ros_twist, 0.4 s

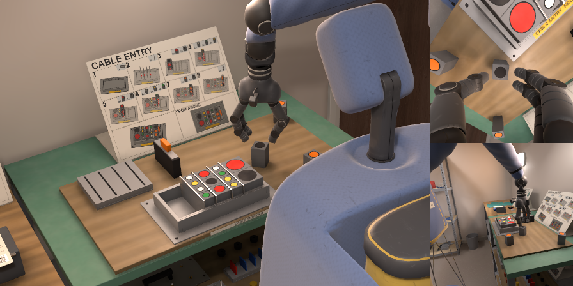R 752 -159 986, 3 3 -100, 71 71 4, 50, tips 0 -37 176, 15 36 178, -15 36 178. Camera -682 598 1972, 78 -34 -53, -44 -90 -7

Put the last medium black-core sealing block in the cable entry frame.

twist: {linear: {x: -0.007, y: 0.001, z: -0.067}, angular: {x: 0.00, y: 0.00, z: 0.00}}
gripper: {position: 0.050}
thumb: {thumb_x: 0.000, thumb_y: 0.000, thumb_z: 0.000}
index: {index_x: 0.000, index_y: 0.000, index_z: 0.000}
middle: {middle_x: 0.000, middle_y: 0.000, middle_z: 0.000}
